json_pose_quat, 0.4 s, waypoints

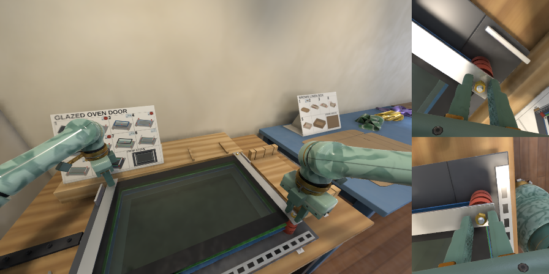R 438 -263 133, 0 -1 -100, -91 -40 0, 21. L 564 365 131, 0 0 -100, 72 69 0, 21. Base. Head 0 30. Camera 196 0 536, 87 0 -50, 0 -100 0
{"right": {"position": [0.438, -0.263, 0.133], "rotation": [0.002, 0.838, -0.546, 0.002], "gripper": 0.021}, "left": {"position": [0.564, 0.365, 0.131], "rotation": [0.001, -0.394, -0.919, 0.001], "gripper": 0.021}, "base": [0.000, 0.000, 0.000], "head": [0.002, 0.523]}

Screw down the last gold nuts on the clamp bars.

{"right": {"rotation": [0.001, 0.935, -0.355, 0.001]}, "left": {"rotation": [0.001, -0.187, -0.982, 0.000]}}
